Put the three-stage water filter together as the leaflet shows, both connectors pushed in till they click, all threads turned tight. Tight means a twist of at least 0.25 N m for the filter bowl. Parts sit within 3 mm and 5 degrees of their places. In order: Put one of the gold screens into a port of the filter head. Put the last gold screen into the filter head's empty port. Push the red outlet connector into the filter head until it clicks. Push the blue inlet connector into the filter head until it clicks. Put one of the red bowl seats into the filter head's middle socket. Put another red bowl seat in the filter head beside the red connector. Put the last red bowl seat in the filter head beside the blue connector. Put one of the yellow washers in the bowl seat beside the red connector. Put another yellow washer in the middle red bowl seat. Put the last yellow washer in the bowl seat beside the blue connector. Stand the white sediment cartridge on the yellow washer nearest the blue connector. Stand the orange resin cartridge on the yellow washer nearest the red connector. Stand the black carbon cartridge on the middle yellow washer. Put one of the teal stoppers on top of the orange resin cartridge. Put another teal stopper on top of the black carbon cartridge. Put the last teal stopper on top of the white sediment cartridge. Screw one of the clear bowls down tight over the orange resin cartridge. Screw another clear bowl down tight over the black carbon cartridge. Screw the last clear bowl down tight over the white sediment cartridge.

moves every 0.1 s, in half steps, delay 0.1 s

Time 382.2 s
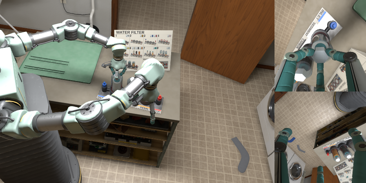C551 R531721408500600500463500593142t500418647i571541647m429541647e479675361 L497783510500600500422500562030t500523647i520488646m480489646e428714526

L497498500499646498500
L497498500499648498500
L497498500500648500500
L497498500500648500500
L497498500500648500500
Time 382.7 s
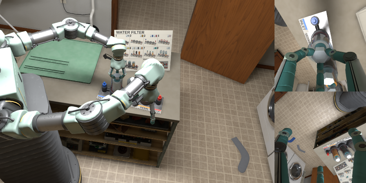C551 R531721408500600500463500593142t500418647i571541647m429541647e479675361 L497783510500600500507500600030t500523647i520487646m481489646e429711525

L497498500500648500500
L497498500500648500500
L497498500500648500500
L497498500500648500500t500483492i480515488
L497498500500648500500
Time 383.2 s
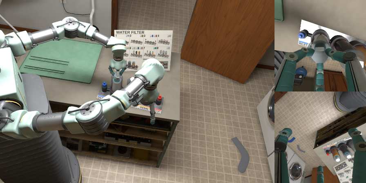C551 R531721408500600500463500593142t500418647i571541647m429541647e479675361 L497783510500600500588500547030t500522647i520487646m480488646e429709525

L497498500500648500500
L497498500499650498500
L496498501499650498500
L496498501500648500500
L498498501500648500500
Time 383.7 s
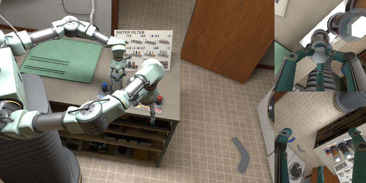C551 R531721408500600500463500593142t500418647i571541647m429541647e479675361 L497783510500600500582500442030t500522646i520487646m480488646e429707524

L497498500500648500500
L498498501500648500500
L498498501500648500500
L498498501500648500500
L497498500499650498500
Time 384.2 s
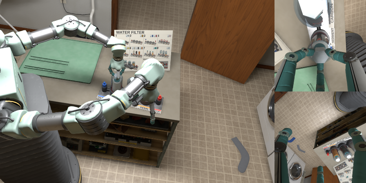C551 R531721408500600500463500593142t500418647i571541647m429541647e479675361 L497784510500600500495500400030t500523647i519488646m480489646e430706524

L497498500499650498500
L497498500499642498500
L497496500500604500500
hold
hold
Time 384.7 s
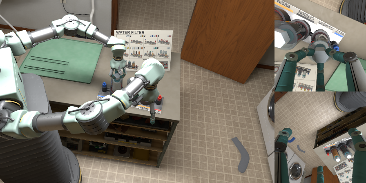C551 R531721408500600500463500593142t500418647i571541647m429541647e479675361 L497784510500600500421500438030t500523647i519488646m480489646e430705524

hold
Li482515489m522511488
hold
Lt500486494i486511492m517509491
Lt500495499i495504498m506503498
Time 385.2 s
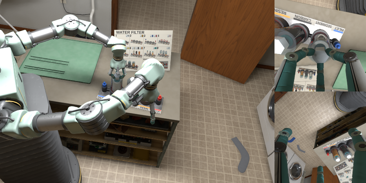C551 R531721408500600500463500593142t500418647i571541647m429541647e479675361 L497784510500600500415500447030t500523647i520488646m480489646e430705524

Lt500501500i500499500m499500500
Lt500502500i501499500m498499500
Lt500503500i502498500m497499500
Lt500503500i503498500m497498500
Lt500506499i506497500m494496500
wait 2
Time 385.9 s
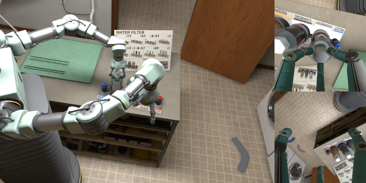C551 R531721408500600500463500593142t500418647i571541647m429541647e479675361 L497783510500600500415500447044t500530647i525485646m474486647e430705523

Lt500501500i502499500
L496498501500498500500
L497498500500486500500
L497498500500466500500
L496498498500428500500
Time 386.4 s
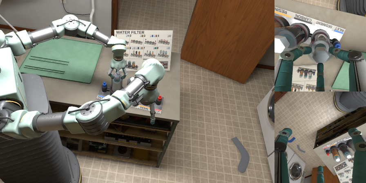C551 R531721408500600500463500593142t500418647i571541647m429541647e479675361 L497784510500600500419500442049t500532646i528484646m472484647e430705523

L494498500500394500500
L494498500500368500500
L494498500500358500500
L497498500500354500500
L497496500502352499500
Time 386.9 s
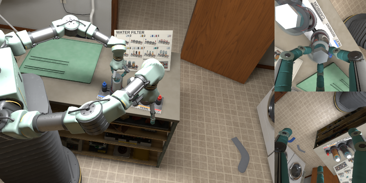C551 R531721408500600500463500593142t500418647i571541647m429541647e479675361 L497784510500600500488500401049t500532646i528484646m472484647e430706524

L497496500502350499500
L496496501502350499500
L494498500500350500500
L496498501500352500500
L496498501500352500500
